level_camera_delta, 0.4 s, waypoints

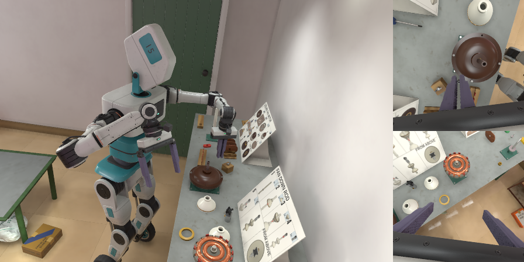R -46 705 894, 30 91 -28, -72 2 -70, 128. L 226 862 1318, 1 100 1, -97 1 -24, 8. Base. Camera 1024, 5 48 87, 99 -11 0

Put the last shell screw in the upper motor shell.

R500499500500500500500 L455539394500529501492 B500500500
